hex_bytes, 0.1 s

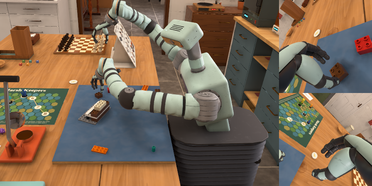R -191 466 1362, 1 100 0, -99 1 14, 39, tips 13 13 105, 21 65 105, 5 65 105. L -204 708 1270, 0 100 -1, 69 -1 -72, 44, tips 13 -11 104, 20 -68 105, 5 -68 105. Base. Camera 775, 2 50 87, 100 -3 0

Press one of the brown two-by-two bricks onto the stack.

80080080080080080083C80080080080080080080080080080280080A800800800736800800800800800800800800800800800800
